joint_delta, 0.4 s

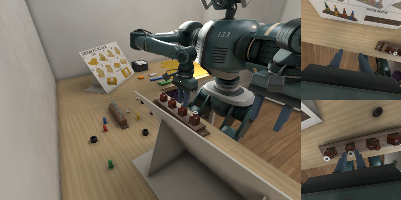R joints 94 7 -96 114 -89 84 -73, 297 43 97, 1 0 -100, 0 -100 0, 26. L joints 93 91 -74 132 103 -104 42, 292 362 194, 1 0 -100, 0 -100 0, 47. Torso joints 362. Base. Camera 708 501 454, -41 -77 -49, -87 49 -4

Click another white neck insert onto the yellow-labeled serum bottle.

R497500496500495497500500 L499500500500500501500500
